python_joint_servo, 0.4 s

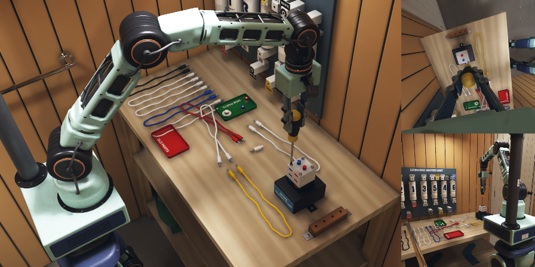R joints 21 34 5 71 -3 75 -106, 576 -178 1159, 0 0 -100, -100 0 0, 28. Torso joints 444. Base. Camera -28 -877 2037, 30 64 -70, 86 -50 -9
arm.servo_j([0.365, 0.595, 0.081, 1.246, -0.047, 1.307, -1.857])
arm.gripper.move(0.028)
torso.move(0.444)
base.move(0.000, 0.000, 0.000)

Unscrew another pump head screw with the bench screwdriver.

arm.servo_j([0.456, 0.605, 0.227, 1.252, -0.134, 1.302, -2.662])
arm.gripper.move(0.000)
